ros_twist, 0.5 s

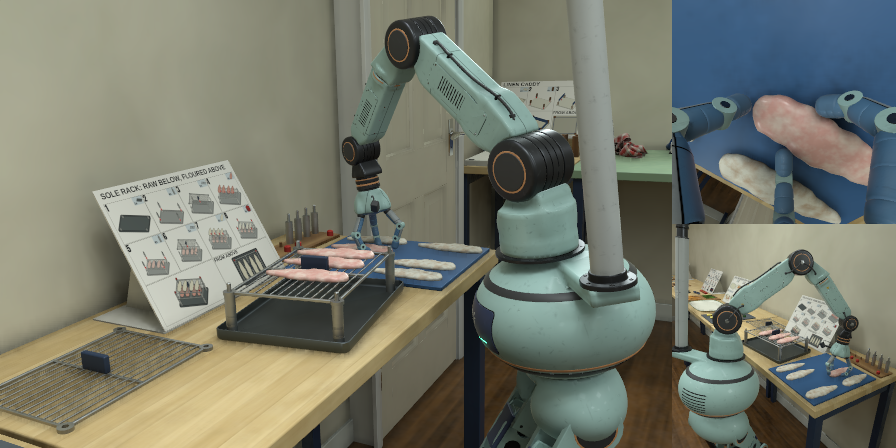R 232 -425 23, -15 9 -98, 87 -46 -18, 62, tips 0 -40 143, 33 19 141, -33 19 141. Base. Camera 360 1325 495, -1 -97 -23, -100 2 -4

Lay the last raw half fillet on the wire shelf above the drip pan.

twist: {linear: {x: -0.002, y: 0.000, z: -0.010}, angular: {x: 0.00, y: 0.00, z: 0.00}}
gripper: {position: 0.051}
thumb: {thumb_x: 0.000, thumb_y: 0.018, thumb_z: -0.014}
index: {index_x: 0.007, index_y: 0.003, index_z: 0.006}
middle: {middle_x: -0.007, middle_y: 0.003, middle_z: 0.006}
cmd_vel: {linear: {x: 0.000, y: 0.000}, angular: {z: 0.000}}
